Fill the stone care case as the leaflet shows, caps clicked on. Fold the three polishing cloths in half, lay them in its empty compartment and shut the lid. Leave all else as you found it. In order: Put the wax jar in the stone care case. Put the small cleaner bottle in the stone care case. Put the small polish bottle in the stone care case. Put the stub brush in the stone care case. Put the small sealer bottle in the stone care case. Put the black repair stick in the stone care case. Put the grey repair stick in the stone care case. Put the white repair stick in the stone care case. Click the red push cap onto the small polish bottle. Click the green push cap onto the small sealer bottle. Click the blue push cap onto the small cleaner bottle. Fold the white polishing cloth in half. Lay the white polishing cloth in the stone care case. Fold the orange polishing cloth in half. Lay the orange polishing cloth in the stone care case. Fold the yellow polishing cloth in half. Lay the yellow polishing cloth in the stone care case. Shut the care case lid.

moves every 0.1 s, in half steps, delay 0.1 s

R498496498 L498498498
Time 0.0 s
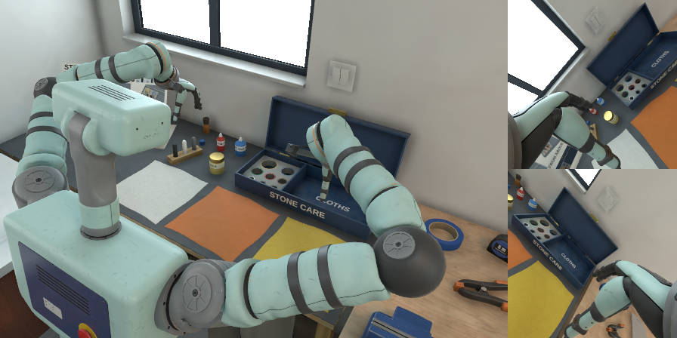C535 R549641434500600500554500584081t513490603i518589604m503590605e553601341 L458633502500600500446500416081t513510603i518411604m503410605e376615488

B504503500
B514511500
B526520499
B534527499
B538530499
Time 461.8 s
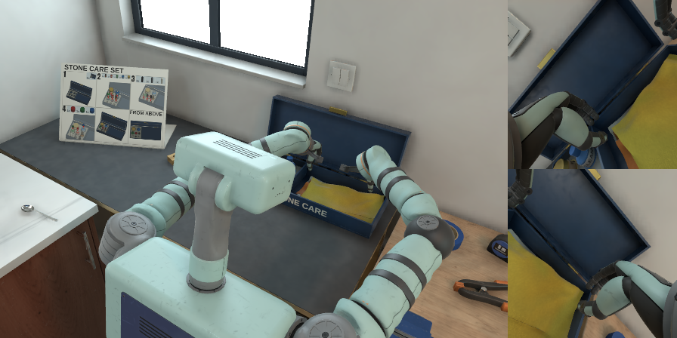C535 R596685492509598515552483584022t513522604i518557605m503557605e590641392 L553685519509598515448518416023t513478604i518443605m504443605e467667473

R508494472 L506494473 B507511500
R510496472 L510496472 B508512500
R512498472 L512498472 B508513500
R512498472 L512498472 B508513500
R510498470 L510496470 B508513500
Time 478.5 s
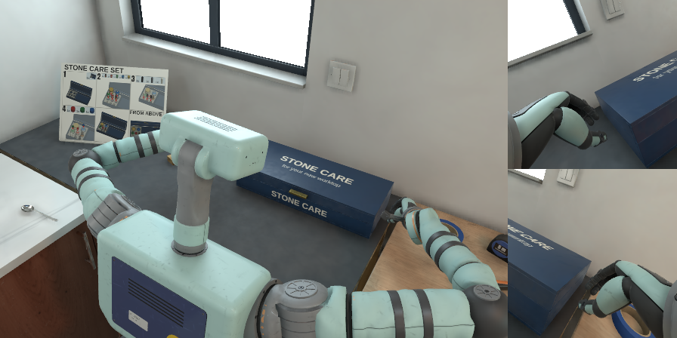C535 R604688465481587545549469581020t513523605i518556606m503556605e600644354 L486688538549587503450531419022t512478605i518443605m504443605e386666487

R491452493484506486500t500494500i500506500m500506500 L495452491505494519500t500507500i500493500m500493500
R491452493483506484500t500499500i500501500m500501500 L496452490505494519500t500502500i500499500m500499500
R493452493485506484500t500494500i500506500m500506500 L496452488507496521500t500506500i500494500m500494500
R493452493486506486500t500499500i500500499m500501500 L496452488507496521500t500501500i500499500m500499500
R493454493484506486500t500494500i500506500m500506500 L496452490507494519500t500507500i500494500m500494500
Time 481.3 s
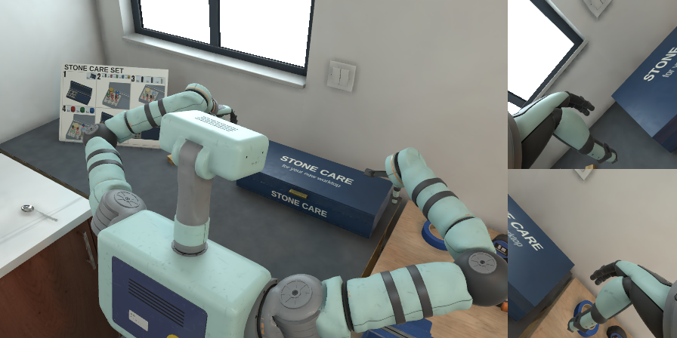C535 R602664462511598518551479584070t512498605i518580606m503581606e597631360 L483664535511598518448521417071t513503605i518419606m503419605e397651493

done
